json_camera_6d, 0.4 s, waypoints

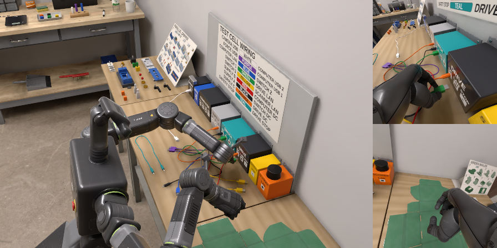R 140 286 1199, 5 63 78, 99 10 -14, 8, tips 18 30 107, 18 64 108, 7 43 74, -10 41 66, -22 39 60. L 208 168 1671, 44 59 68, 40 55 -73, 2, tips 16 -36 124, 16 -59 125, 7 -45 63, -10 -43 56, -22 -42 51. Base. Camera 1183, 0 -81 -59
{"right": {"position": [0.140, 0.286, 1.199], "rotation": [0.164, -0.772, 0.614, 0.985, 0.097, -0.140], "gripper": 0.008, "thumb": [0.018, 0.030, 0.107], "index": [0.018, 0.064, 0.108], "middle": [0.007, 0.043, 0.074], "ring": [-0.010, 0.041, 0.066], "little": [-0.022, 0.039, 0.060]}, "left": {"position": [0.208, 0.168, 1.671], "rotation": [0.806, -0.592, -0.004, 0.400, 0.550, -0.733], "gripper": 0.002, "thumb": [0.016, -0.036, 0.124], "index": [0.016, -0.059, 0.125], "middle": [0.007, -0.045, 0.063], "ring": [-0.010, -0.043, 0.056], "little": [-0.022, -0.042, 0.051]}, "base": [0.000, 0.000, 0.000]}

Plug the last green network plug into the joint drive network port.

{"right": {"position": [0.139, 0.285, 1.199], "rotation": [0.164, -0.772, 0.614, 0.985, 0.098, -0.140], "gripper": 0.008, "thumb": [0.018, 0.030, 0.107], "index": [0.018, 0.064, 0.108], "middle": [0.007, 0.043, 0.075], "ring": [-0.010, 0.040, 0.065], "little": [-0.021, 0.039, 0.059]}, "left": {"position": [0.207, 0.167, 1.671], "rotation": [0.809, -0.588, -0.005, 0.396, 0.550, -0.735], "gripper": 0.000, "thumb": [0.022, -0.073, 0.104], "index": [0.024, -0.021, 0.102], "middle": [0.006, -0.045, 0.063], "ring": [-0.010, -0.043, 0.056], "little": [-0.021, -0.041, 0.051]}, "base": [0.000, 0.000, 0.000]}
